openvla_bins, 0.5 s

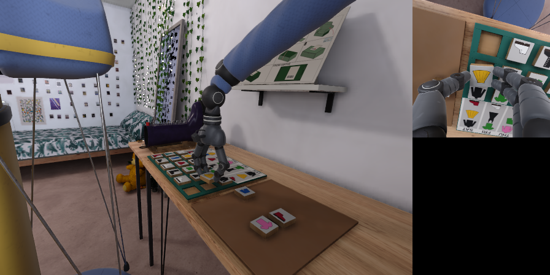R 13 127 670, -4 97 23, -67 -20 72, 44, tips 0 -34 176, 15 33 178, -15 33 178. Camera 1083, 4 -97 -23

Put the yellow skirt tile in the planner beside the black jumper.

125 136 133 127 154 134 49 128 128 128 128 128 128 128 128 128
